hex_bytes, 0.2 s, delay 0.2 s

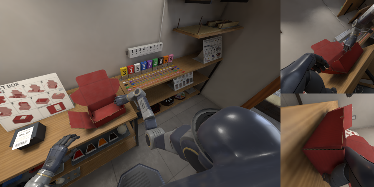R -179 631 500, -40 75 52, -85 -10 -51, 6, tips 12 35 124, 20 55 124, 4 57 125, -12 59 121, -28 60 109. L -358 565 161, 12 70 70, -12 71 -69, 56, tips 14 -11 124, 21 -82 126, 4 -82 126, -12 -83 122, -27 -85 110. Base. Head -28 46. Camera 1476, 0 72 70, 100 0 0

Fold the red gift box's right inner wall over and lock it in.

800800800800800800FFF80080080080080080080080080080080080080080080081F76F80A7AC81085572B8067C780080083480080083A80080083B8008008277FF800800800800800
